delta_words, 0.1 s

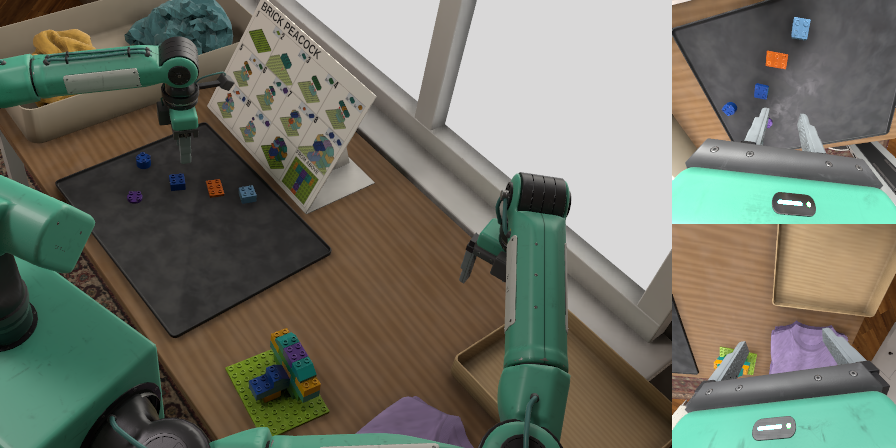R 352 946 766, 0 100 0, 81 0 -58, 110. L -201 1068 1185, 0 100 0, 28 0 -96, 43. Camera 1225, 7 73 68, 100 -10 0

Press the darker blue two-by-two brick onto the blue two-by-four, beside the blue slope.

R down 1 L left 16 down 38 away 33 cw 1 tipleft 1
